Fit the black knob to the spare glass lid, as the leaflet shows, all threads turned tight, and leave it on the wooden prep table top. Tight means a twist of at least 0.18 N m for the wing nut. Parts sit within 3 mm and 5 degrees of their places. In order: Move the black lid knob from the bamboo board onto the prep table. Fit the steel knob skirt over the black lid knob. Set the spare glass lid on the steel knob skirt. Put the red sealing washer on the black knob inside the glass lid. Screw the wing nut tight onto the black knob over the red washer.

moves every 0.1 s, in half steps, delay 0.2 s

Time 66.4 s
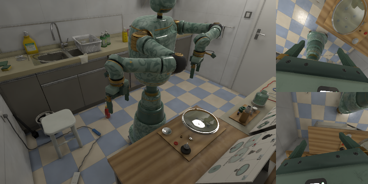C535 R481626401501600501558499581110e550578420 L599625482500600500442500419110e643566540

hold
B500498498
B500492492
R498500500 B500484484
B500477476
B500470469
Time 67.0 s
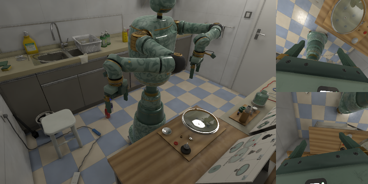C535 R477626400500600500560500580110e545578418 L596625479499600499440499420110e641566535

B500463462
B500458457
L496498500 B500454453
B500451450
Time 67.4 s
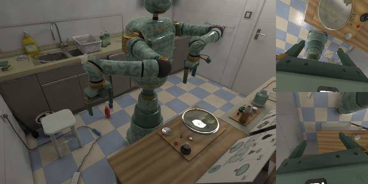C535 R453626395500600501568499573110e523578405 L580625460499600500432499427110e631566512

B499449448
B499449447
B499451449
B499453451
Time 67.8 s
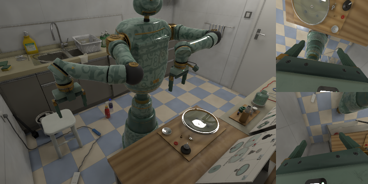C535 R418626392501600501579499562110e490577392 L554625437500600500421500438110e612566481

B500456455
B500460460
B500466466
B500473472
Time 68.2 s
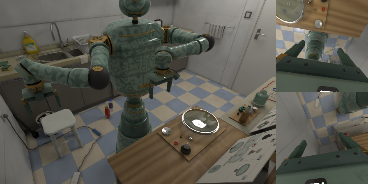C535 R388627394501600500586499551110e459577384 L528625421500600500414500449110e592566456

B500481479
B500489488
hold
hold
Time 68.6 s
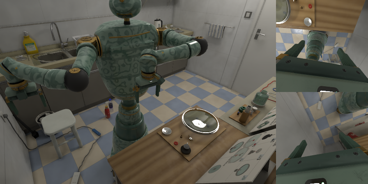C535 R373627396501600500589499545110e444577382 L515625414500600500411500455110e581566446

L518508496500500500496
L532516485500500500487
L547526475
L561534469500500500490
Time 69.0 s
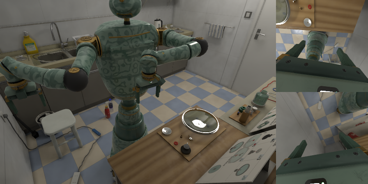C535 R374626397501600500589499545110e444577382 L518626413500600500411500455097e583568446

L573540464
L579542460500500500490
L581542458
L579542458500500498490e522540522
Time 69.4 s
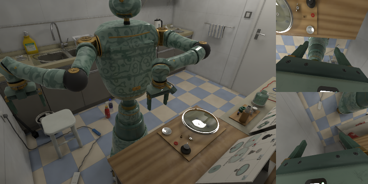C535 R374626397501600500589499545110e444577382 L533634405499600500411500455077e589575451

L579542460e516542520
L581542460498500500490
L581542460
L579542460498500498489
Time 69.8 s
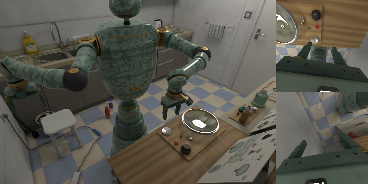C535 R374626396501600500589499545110e444577382 L550643396499600500411500455057e593583455

L571540462
L563534467
L547524473
L532516481
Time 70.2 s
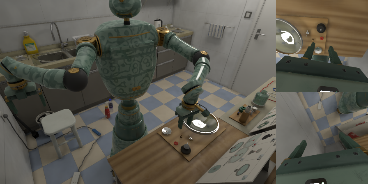C535 R374626396501600500589499545110e444577382 L566652388500600500411500455046e592589455

L516506490500502500500
hold
hold
hold
